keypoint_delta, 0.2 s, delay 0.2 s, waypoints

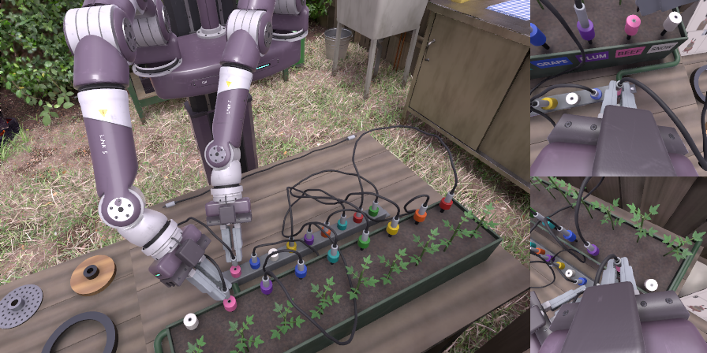R -118 544 264, 61 73 -30, -43 -1 -90, 11. L -109 614 376, 6 74 -67, -100 1 -7, 11. Base. Camera 706, -5 70 71, 100 6 0

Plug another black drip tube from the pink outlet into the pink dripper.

R502500500495500490505500510 L502500500511500501489500499 B500500500
